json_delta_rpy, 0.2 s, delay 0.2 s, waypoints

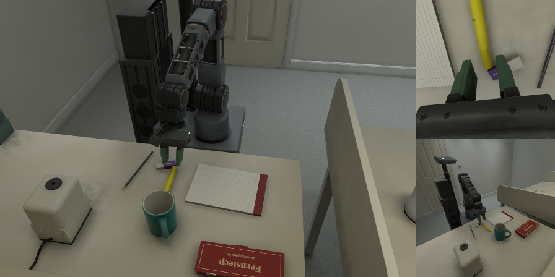R 10 -369 57, -1 -31 -95, -100 1 1, 31. Camera 255 -1034 722, -15 75 -65, 98 18 -2

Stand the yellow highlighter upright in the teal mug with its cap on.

{"arm": {"position": {"x": 1.9, "y": -8.8, "z": -23.9}, "rotation": {"roll": -12.7, "pitch": 0.5, "yaw": 0.5}}}
